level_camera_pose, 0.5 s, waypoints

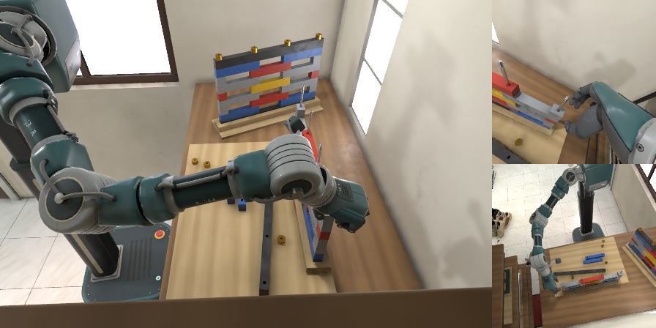R 160 499 370, -1 98 20, 100 0 2, 32, tips 14 23 124, 23 70 125, 7 70 125, -10 40 65, -21 39 58. Base. Camera 743, -1 70 72, 100 2 0
R540625343499598520600500502032t500500500i500500500m500500500r500500500l500500500 B500500500

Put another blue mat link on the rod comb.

R519625346499600508600500502032r500500501l500500501
